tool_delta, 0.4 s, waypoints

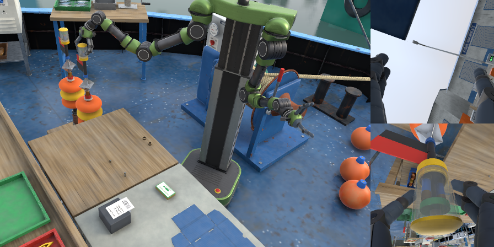R -555 975 1858, -17 90 -39, 91 -1 -42, 49, tips 0 -32 144, 12 35 146, -12 34 146. L 686 880 1194, 25 -59 -77, 18 81 -56, 126, tips 0 75 145, 12 -74 147, -12 -74 147. Base. Camera 2178, 6 63 78, 100 -10 0

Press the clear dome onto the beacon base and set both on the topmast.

R503500506500500500485t500529490i500475494m500475494 L500500500500500500500 B500500500
